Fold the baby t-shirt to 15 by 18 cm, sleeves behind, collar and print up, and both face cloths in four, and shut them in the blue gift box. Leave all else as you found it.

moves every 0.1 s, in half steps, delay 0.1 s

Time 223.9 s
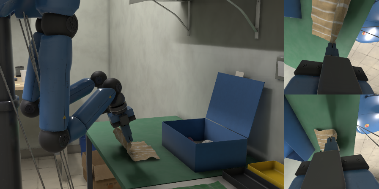C510 R487612597528595513410531470002e429587528 L470612648531595503411530467002e377584636

R493508497 L493506497499500503500
R497502499 L496504498
hold
hold
R500500500
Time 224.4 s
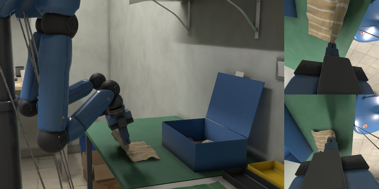C510 R486614596527595513409530470002e429587527 L468614647530595503410529467002e376584636

hold
R503500501 L503498501
R506500501499500503500 L507498503
R510500505 L512500504499500503500
R516498507499500503500 L518500506500500504500
R523500507499500506500 L522500510499500506500
R527502509497498507500 L527502509499500506500
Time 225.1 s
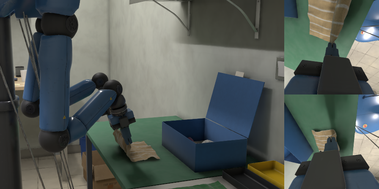C510 R488613597525596512409527470002e431587531 L471613648528596503410527467002e382586637

R528500511497500507500 L530500510500500507500
R528500511497500507500 L531500512500500507500
R528502511497500507500 L531502512500502507500
R527506509497502507500 L531506512500502507500
R525510510497504507500 L531510512498502508500
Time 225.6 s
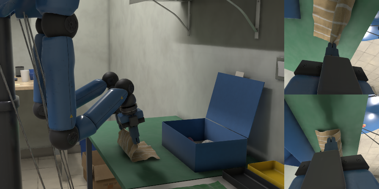C510 R496614600518598510407520469002e438588540 L480614652521598502408521468002e395588639

R525514510497502507500 L528514511498504508500
R525516510497502507500 L528516511500504507500
R524518509495502508500 L527518509500502507500
R521518508495502508500 L524518509499502510500
R520520506497502507500 L524520509501502509500
